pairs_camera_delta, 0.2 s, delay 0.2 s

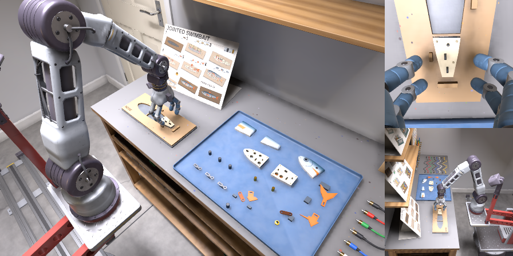R -109 -55 1090, 9 68 72, 70 -56 44, 66, tips 18 -42 146, 18 40 147, -18 39 147, -18 -39 146. Base. Camera 806, -9 -69 -72

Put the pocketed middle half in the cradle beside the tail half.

position x=+74 y=+16 z=-59 rotation rx=-0.1 ry=+0.0 rz=+0.1 grip=+2 thumb thumb_x=+0 thumb_y=+0 thumb_z=+0 index index_x=+0 index_y=+1 index_z=+0 middle middle_x=+0 middle_y=+3 middle_z=+0 ring ring_x=+0 ring_y=-2 ring_z=+0 | base forward=+0 left=+0 turn_left=+0.0
